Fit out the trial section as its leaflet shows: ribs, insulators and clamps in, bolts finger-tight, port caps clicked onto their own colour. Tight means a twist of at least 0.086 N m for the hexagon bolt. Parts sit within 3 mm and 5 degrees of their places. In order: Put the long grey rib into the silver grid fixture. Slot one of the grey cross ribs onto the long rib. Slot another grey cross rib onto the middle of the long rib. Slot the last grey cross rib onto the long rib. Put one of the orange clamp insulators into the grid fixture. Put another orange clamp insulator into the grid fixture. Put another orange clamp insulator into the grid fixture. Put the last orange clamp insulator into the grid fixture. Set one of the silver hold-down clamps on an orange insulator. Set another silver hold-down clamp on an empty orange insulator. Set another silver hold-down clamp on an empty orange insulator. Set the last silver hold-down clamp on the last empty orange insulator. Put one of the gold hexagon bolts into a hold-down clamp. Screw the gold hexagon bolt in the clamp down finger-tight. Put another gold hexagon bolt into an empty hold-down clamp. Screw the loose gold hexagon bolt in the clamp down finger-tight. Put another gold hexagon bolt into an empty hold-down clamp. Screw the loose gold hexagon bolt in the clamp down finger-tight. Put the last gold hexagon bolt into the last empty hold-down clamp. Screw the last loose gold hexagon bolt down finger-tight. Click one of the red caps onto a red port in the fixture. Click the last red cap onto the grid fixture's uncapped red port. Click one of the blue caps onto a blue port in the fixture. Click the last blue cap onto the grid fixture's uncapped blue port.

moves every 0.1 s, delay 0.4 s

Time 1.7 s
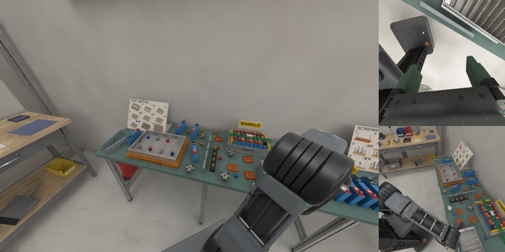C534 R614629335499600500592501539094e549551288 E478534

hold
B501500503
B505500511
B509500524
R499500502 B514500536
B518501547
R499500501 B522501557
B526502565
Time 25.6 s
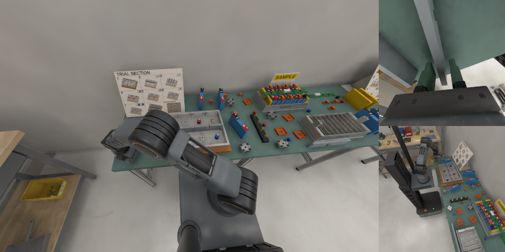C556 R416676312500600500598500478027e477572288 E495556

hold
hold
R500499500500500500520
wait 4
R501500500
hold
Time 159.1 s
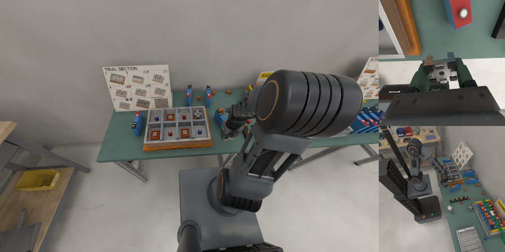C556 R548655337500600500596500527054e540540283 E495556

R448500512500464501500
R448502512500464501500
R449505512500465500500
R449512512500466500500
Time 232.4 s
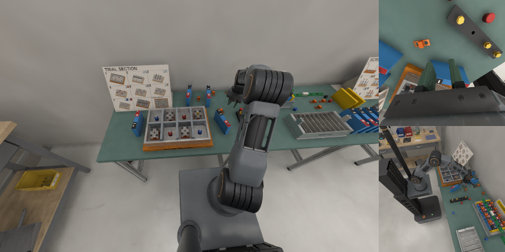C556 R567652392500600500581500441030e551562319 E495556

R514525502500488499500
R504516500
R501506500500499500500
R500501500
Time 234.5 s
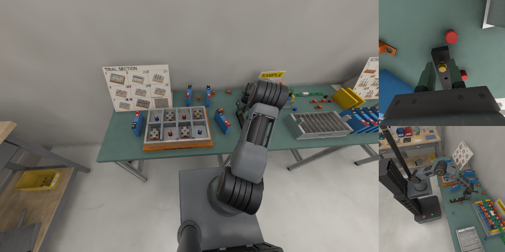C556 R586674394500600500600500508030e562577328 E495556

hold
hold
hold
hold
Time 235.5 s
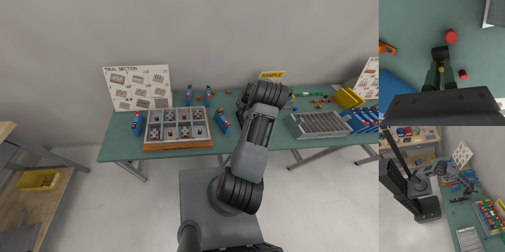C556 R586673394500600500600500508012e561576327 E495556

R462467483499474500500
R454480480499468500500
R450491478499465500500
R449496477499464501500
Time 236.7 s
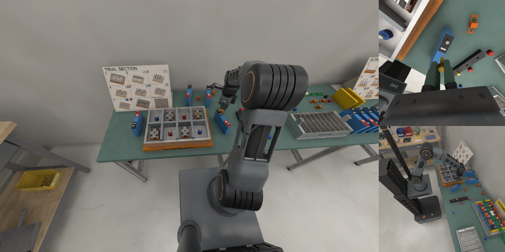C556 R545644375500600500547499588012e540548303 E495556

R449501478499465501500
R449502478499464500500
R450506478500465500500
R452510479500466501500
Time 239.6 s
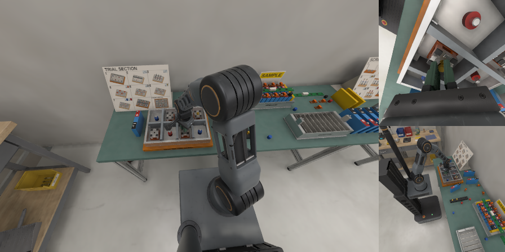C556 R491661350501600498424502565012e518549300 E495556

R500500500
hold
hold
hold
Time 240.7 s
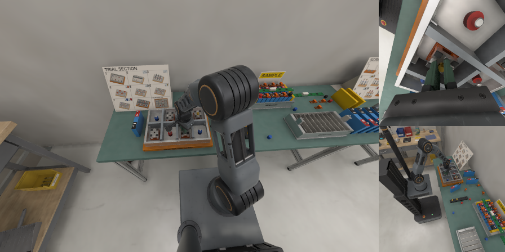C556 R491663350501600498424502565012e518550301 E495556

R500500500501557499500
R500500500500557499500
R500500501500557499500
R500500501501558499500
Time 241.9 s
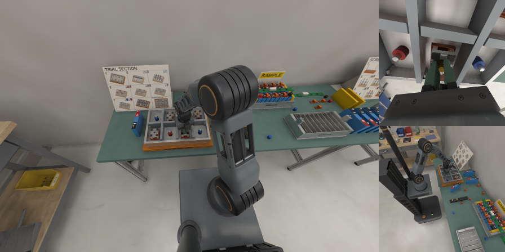C556 R491663350501600498595499532012e517550301 E495556

R501499501501558499500
R501499501501558499500
R501499501501558499500
R501499501501557499500
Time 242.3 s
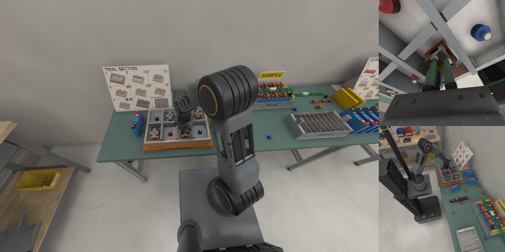C556 R491663349501600498587498451012e518550301 E495556

R501499501501557499500
R501499501500558499500
R501499500500555499500
R501499500500541499500
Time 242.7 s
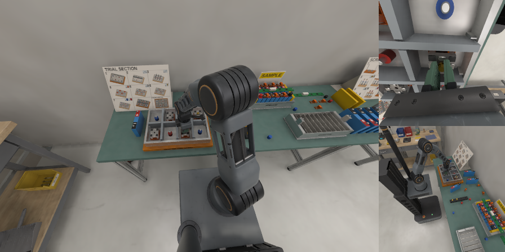C556 R491663350501600498522498402012e518550301 E495556

R501499500500525499500
R501499500500512499500
hold
hold
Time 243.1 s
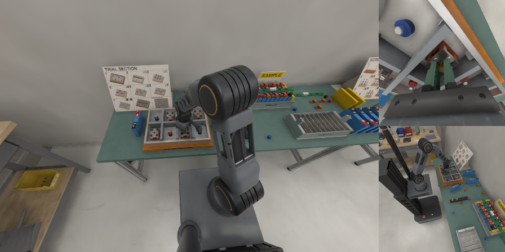C556 R491664350501600498443498418012e518550301 E495556

R501499500500499500510
hold
hold
hold
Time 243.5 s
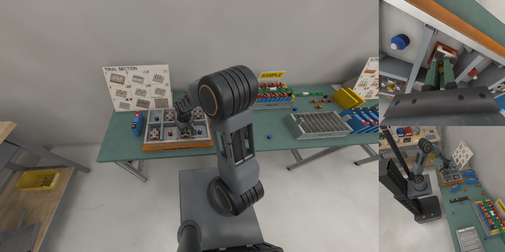C556 R491664350501600498425499433012e518550301 E495556

R500500500500498500500
R500500500500492500500
R500499500500484500500
R500499500500476500500
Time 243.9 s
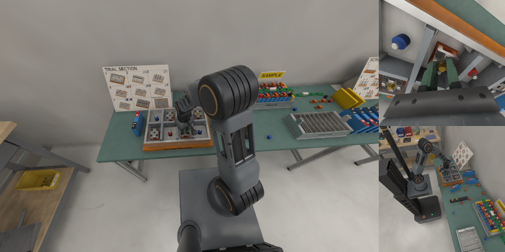C556 R491663350501600498426499433022e517550301 E495556

R500499500500468500500
R500500500500457501500
R500500500500448501500
R500500500499444501500
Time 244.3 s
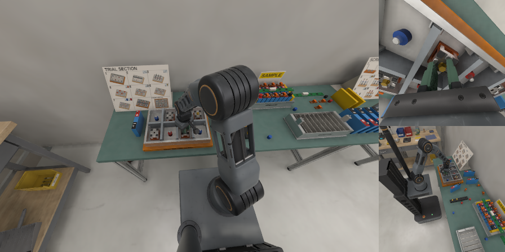C556 R491663350501600498437499422022e518550301 E495556

R500500500499443500500
R500500500499442501500
R500500500500442501500
R501500500500443501500
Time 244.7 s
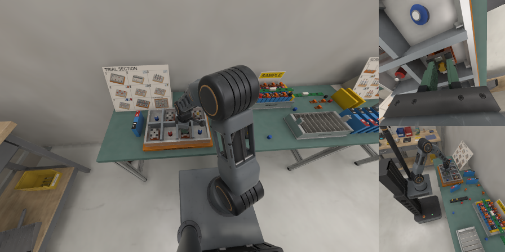C556 R491663350501600498498498400022e518550301 E495556

R500500500499443501500
R500500500499442501500
R500500500500442501500
R500499500500442501500
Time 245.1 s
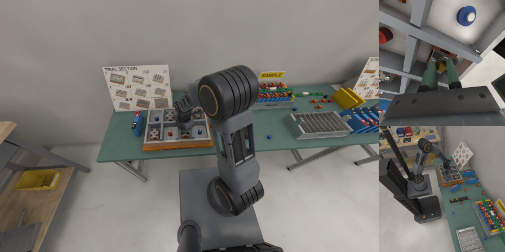C556 R491663350501600498573498431022e518550301 E495556

R500499500500443500500
R500500500499443500500
R500500500499443501500
R500500500499442501500
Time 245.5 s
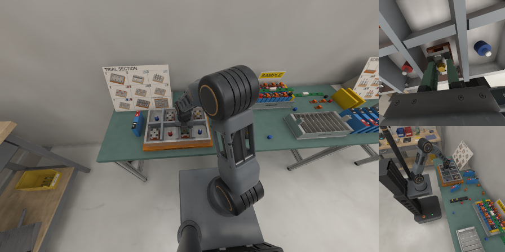C556 R491663350501600498600499508022e518550301 E495556

R500500500500442501500
R500500500500443501500
R500500500500442501500
R501500500500442500500
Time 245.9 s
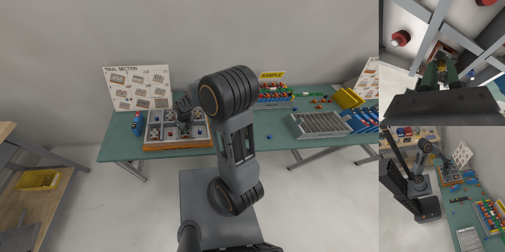C556 R491663350501600498561501579022e518550301 E495556

R500500500500443500500
R500500500499443501500
R500500500499444501500
R500500500500451501500
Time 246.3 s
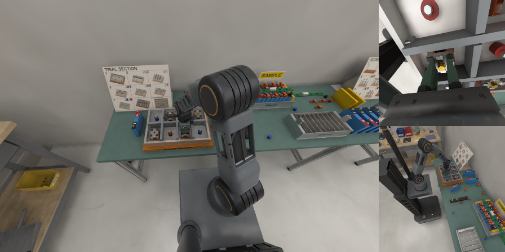C556 R491663350501600498482502598022e518550301 E495556

R500500500500462500500
R500500500500479500500
hold
R500500500500499500500
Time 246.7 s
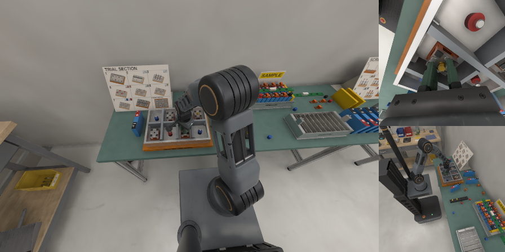C556 R491663350501600498416502555022e518550301 E495556

R500500500500500500478
hold
hold
hold
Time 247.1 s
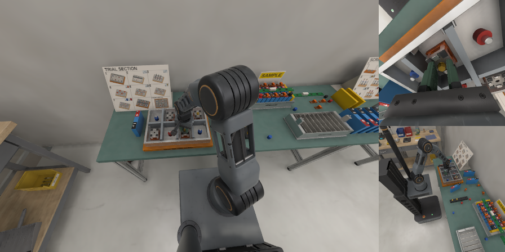C556 R491663350501600498405502531022e518550301 E495556

hold
hold
R500500500500503500500
R500500500500517500500
R500500500500534500500
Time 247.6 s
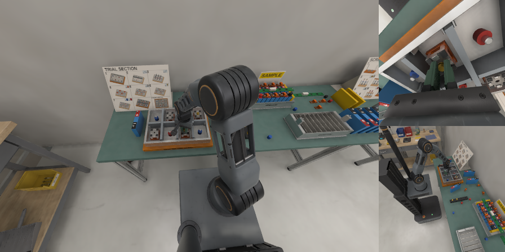C556 R491663350501600498405502531012e518550301 E495556

R500500500500548499500
R500499500501554499500
R500499500501557499500
R500499500500557499500
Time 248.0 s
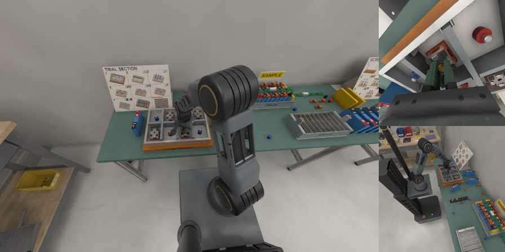C556 R491663350501600498408502540012e517550301 E495556

R500499500500557499500
R500499500501558499500
R500499501501558499500
R500499501501557499500
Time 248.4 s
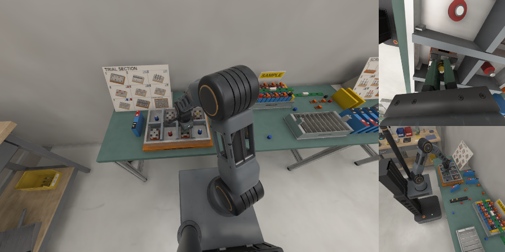C556 R491663350501600498460502592012e518550301 E495556

R500499501501558500500
R500499501501558500500
R500499501501557499500
R500499501501557499500
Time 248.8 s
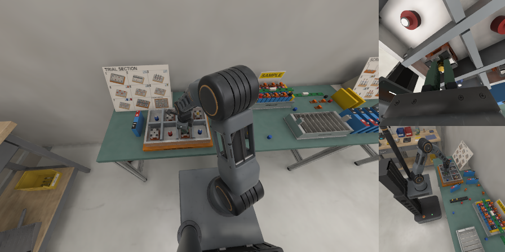C556 R491663350501600498541501591012e518550301 E495556

R500499501501557499500
R501499501501558499500
R501499501501558499500
R501499501501558499500
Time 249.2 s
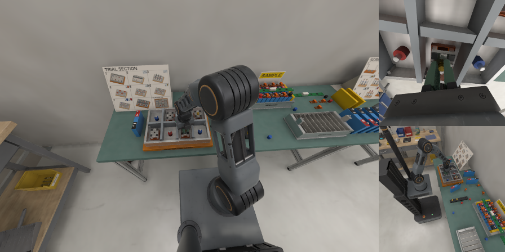C556 R491663350501600498595500531012e518550301 E495556

R501499501501557499500
R501499501501557499500
R501499501501557499500
R501499501501558499500
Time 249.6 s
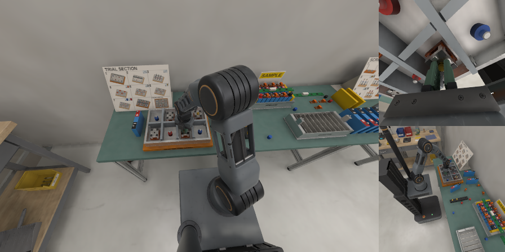C556 R491663350501600498586498450012e518550301 E495556

R501499501501558499500
R501499501501557499500
R501499500500552499500
R501499500500544499500
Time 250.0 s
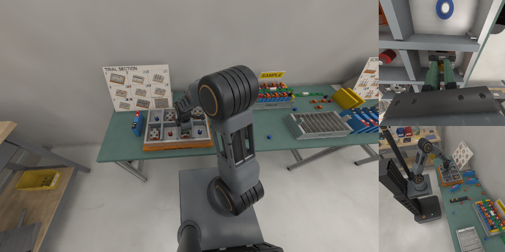C556 R491663350501600498521498402012e518550301 E495556

R501499500500527499500
hold
hold
hold
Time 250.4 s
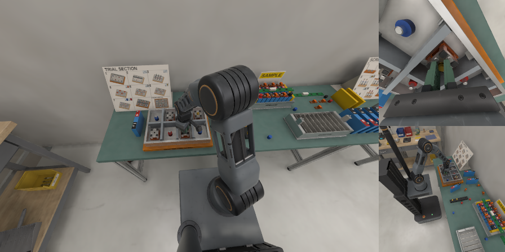C556 R491663350501600498444499417012e518550301 E495556

R501499500500500500510
hold
hold
hold
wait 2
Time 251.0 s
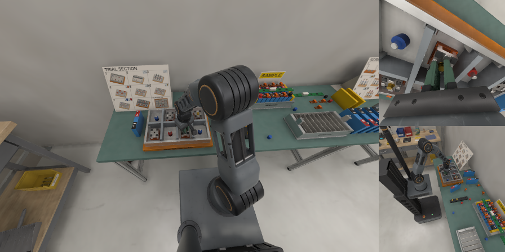C556 R491663350501600498426499433012e518550301 E495556

R500500500500495500500
R500500500500488500500
R500500500500480500500
R500500500500472500500
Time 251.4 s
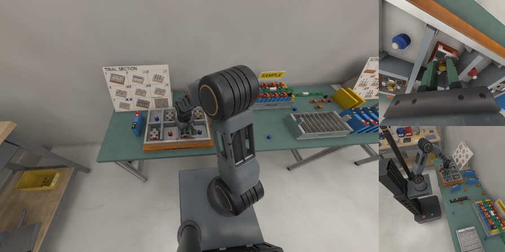C556 R491663350501600498426499433022e518550301 E495556

R500500500500462501500
R500500500500452501500
R500500500500445501500
R500500500499443500500
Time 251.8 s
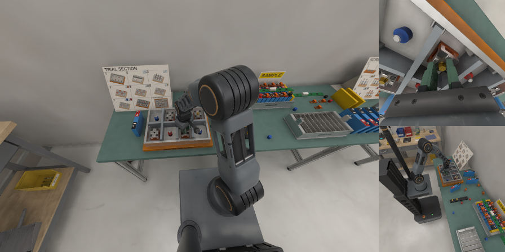C556 R491663350501600498442499419022e518550301 E495556

R500500500499443500500
R500500500499443501500
R500500500499442501500
R501500500500442501500
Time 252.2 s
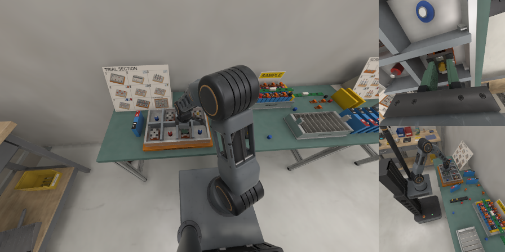C556 R491663350501600498509498400022e518550301 E495556

R500500500500443501500
R500500500499443501500
R500500500499442501500
R500500500499443501500
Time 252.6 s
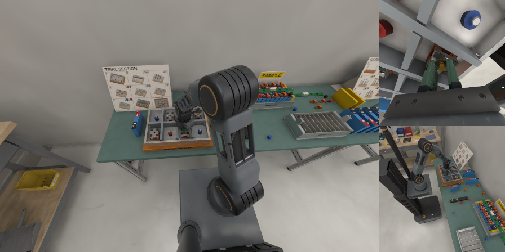C556 R491663350501600498580498440022e517550301 E495556

R500500500500443501500
R500500500500442501500
R500500500500442500500
R500500500500443500500
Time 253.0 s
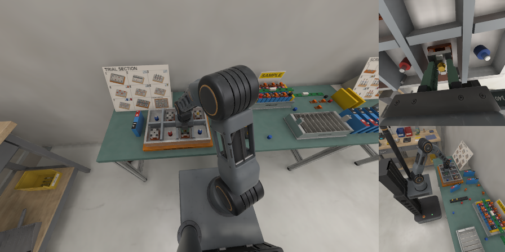C556 R491663350501600498598500519022e518550301 E495556

R500500500499443501500
R500500500499443501500
R500500500500443501500
R500500500500442501500
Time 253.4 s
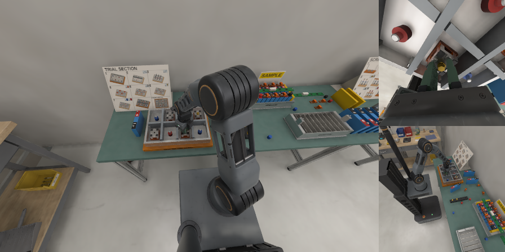C556 R491663350501600498552501586022e518550301 E495556

R500499500500442500500
R501499500499443500500
R500500500499447501500
R500500500500456501500
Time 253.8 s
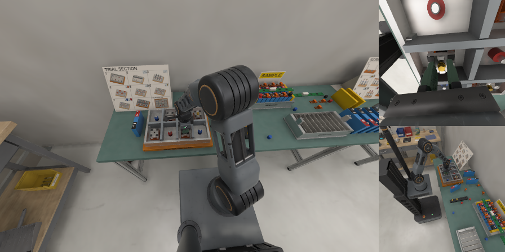C556 R491663350501600498471502596022e518550301 E495556

R500500500500471501500
R500500500500487500500
hold
hold
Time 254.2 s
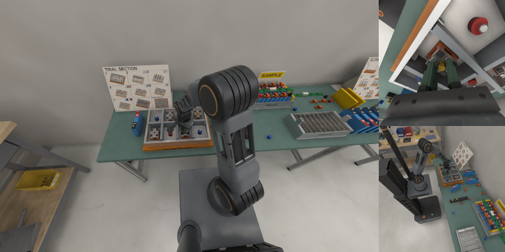C556 R491663350501600498412502547022e518550301 E495556

R500500500500500500478
hold
hold
hold
hold
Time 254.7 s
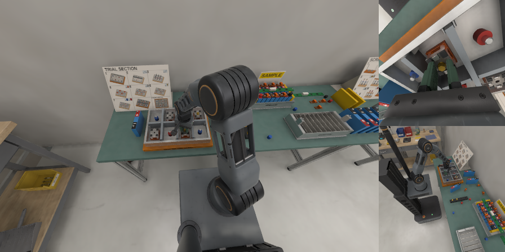C556 R491663350501600498405502530022e518550301 E495556

hold
hold
hold
R500500500500510500500
R500500500500527500500
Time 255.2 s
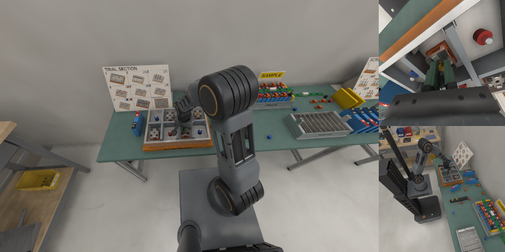C556 R491663350501600498405502530012e517550301 E495556

R500500500500542500500
R500500500501551499500
R500500500501556499500
R500499500501558499500
R500499500500558499500
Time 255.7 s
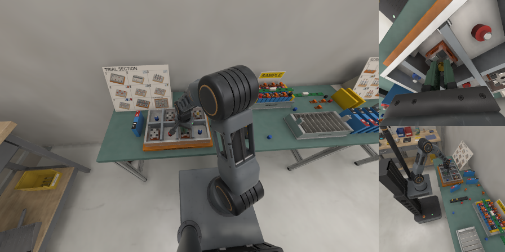C556 R491663350501600498411502546012e517550301 E495556

R500499500500557499500
R500499500501557499500
R500499501501557499500
R500499501501558499500
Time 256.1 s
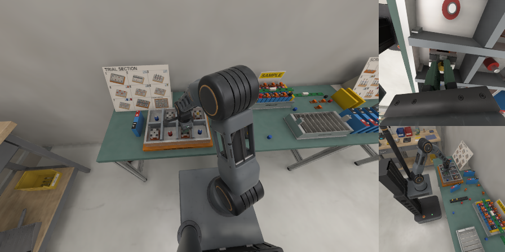C556 R491663350501600498470502595012e518550301 E495556

R500499501501558500500
R500499501501558500500
R500499501501558499500
R500499501501558499500
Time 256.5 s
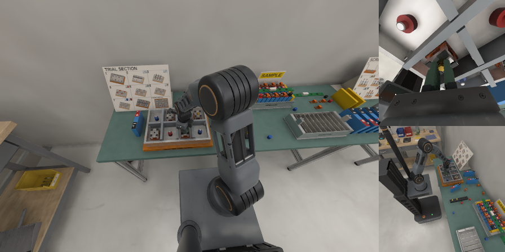C556 R491663350501600498550501587012e518550301 E495556

R500499501501557499500
R501499501501557499500
R501499501501558499500
R501499501501558499500
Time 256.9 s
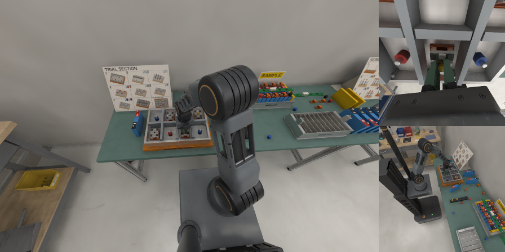C556 R491663349501600498598499520012e518550301 E495556

R501499501501557499500
R501499501501557499500
R501499501501558499500
R501499501500558499500
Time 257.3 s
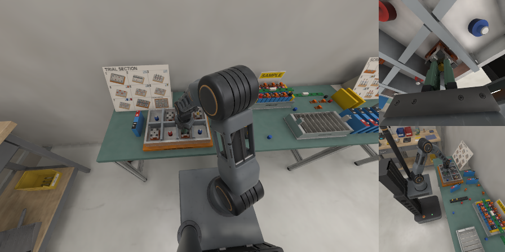C556 R491663349501600498581498441012e518550301 E495556

R501499501500558499500
R501499500501554499500
R501499500501549499500
R501499500500536499500
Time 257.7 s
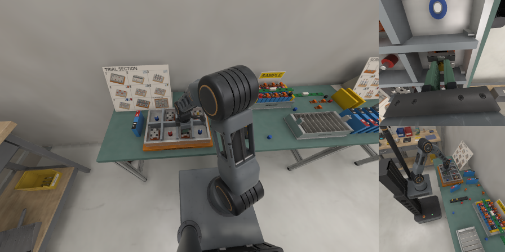C556 R491663350501600498511498401012e518550301 E495556

R501499500500518499500
hold
hold
hold
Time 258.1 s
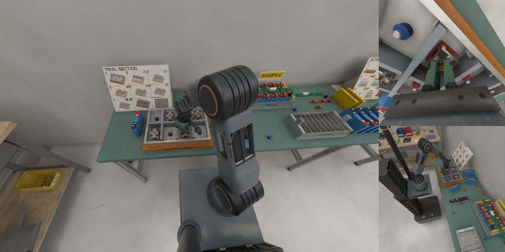C556 R491663350501600498437499422012e518550301 E495556

R501499500500500500510
hold
hold
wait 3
R500500500500495500500
